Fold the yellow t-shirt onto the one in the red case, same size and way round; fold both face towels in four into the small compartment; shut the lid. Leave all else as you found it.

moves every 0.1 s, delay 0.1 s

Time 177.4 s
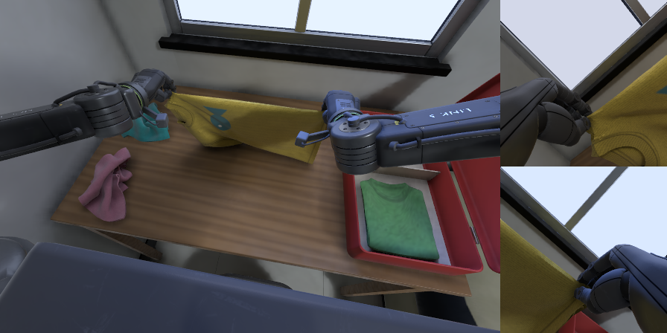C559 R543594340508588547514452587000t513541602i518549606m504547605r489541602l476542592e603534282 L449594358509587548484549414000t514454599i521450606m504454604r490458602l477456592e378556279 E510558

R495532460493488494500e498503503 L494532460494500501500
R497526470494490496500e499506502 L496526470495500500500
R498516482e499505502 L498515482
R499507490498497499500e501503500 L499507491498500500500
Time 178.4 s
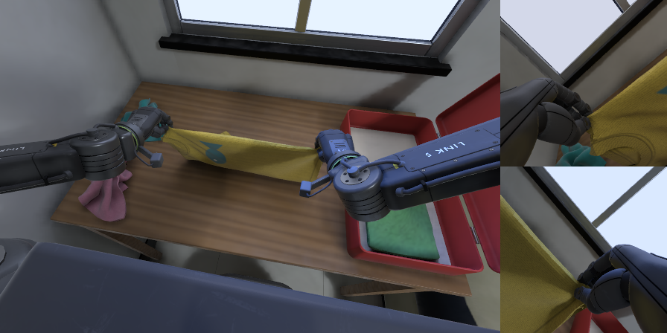C559 R541605326507591541497459591000t513541602i518549606m504546605r489541602l476542592e602533283 L447605343508591541484542411000t514454599i521450606m504454604r490458602l477456592e374554270 E510558

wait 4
R501499500 L501499500
R501499502 L501499502 B498500500
R501499505 L501499505 B495500500
R502499507 L502499507 B492500500
R502499509 L502499509 B490500500
R503499512 L503499512 B488500500
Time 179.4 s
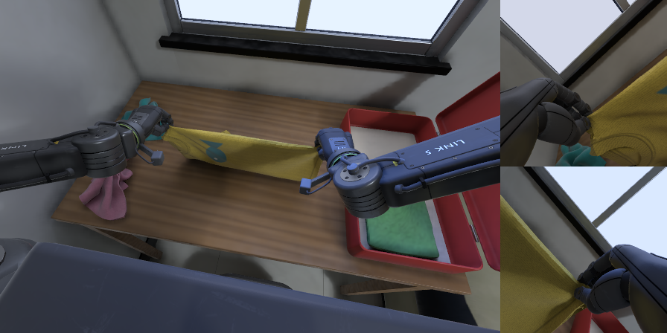C559 R541605327507591541497459591000t513541602i518549606m504546605r489541602l476542592e602533283 L447605345508591541484542411000t514454599i521450606m504454604r490458602l477456592e375554271 E510558

R504500514e499497500 L503499515 B486500500
R504499516 L503499516 B485500500
R504499517 L504499517 B484500500
R504499517 L504499517 B484500500
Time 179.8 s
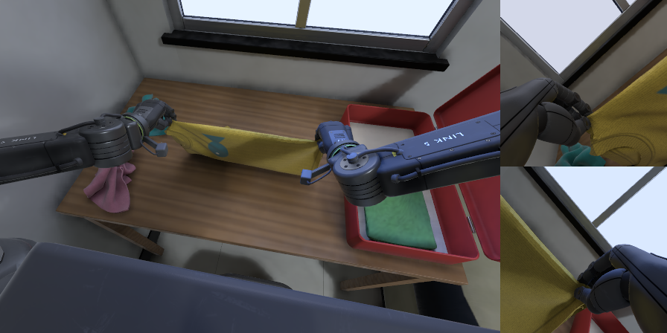C559 R542605332508591541497459591000t513541602i518549606m504546605r489541602l476542592e601532283 L448605350508591541484542411000t514454599i521450606m504454604r490458602l477456592e376557274 E510558

R504499517 L504499517 B484500500
R504499515 L503499515 B486500500
R503499514e497498502 L503499514 B488500500
R503500512 L503499512 B490500500
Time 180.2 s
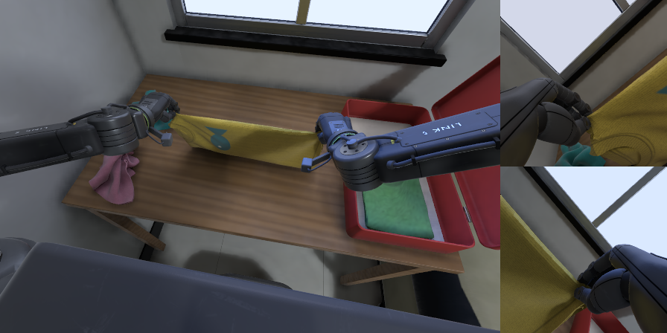C559 R543605339508591541497459591000t513541602i518549606m504546605r489541602l476542592e601532283 L449605356508591541484542411000t514454599i521450606m504454604r490458602l477456592e378559279 E510558

R502500510 L502499510 B491500500
R502499506 L501499506 B494500500
R501499502
hold
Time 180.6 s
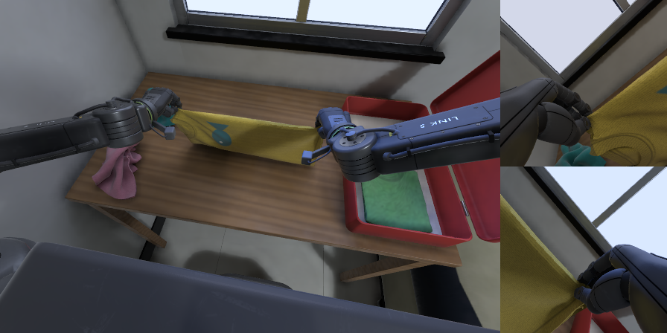C559 R544605343507591541497459591000t513541602i518549606m504546605r489541602l476542592e601532284 L450606360508591541484542411000t514454599i521450606m504454604r490458602l477456592e380560281 E510558

hold
hold
hold
hold
